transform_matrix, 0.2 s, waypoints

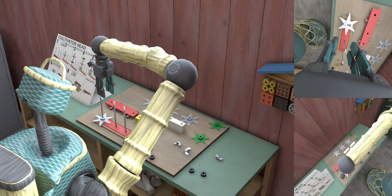R 550 176 226, 0 0 -100, 98 -20 0, 38. Camera -587 -949 1194, 67 52 -54, 60 -80 -3
matrix: 0.197 0.980 -0.001 0.550 0.980 -0.197 0.005 0.176 0.004 -0.002 -1.000 0.226; gripper: 0.038

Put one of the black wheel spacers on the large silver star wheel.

matrix: 0.282 0.959 -0.005 0.530 0.959 -0.282 -0.003 0.122 -0.004 -0.004 -1.000 0.224
